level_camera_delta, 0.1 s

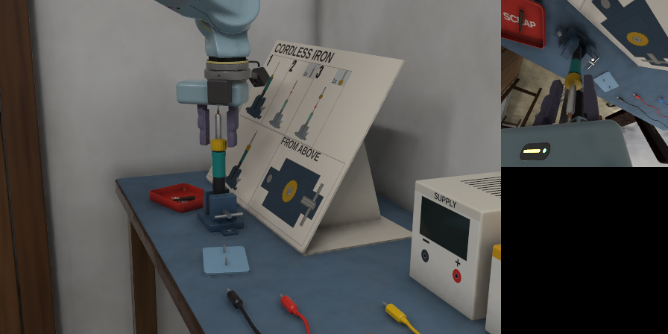R -34 220 1003, 0 100 -1, 94 0 -33, 34. Camera 359, 0 26 97, 100 0 0

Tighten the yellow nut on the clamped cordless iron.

R500500508500440501500
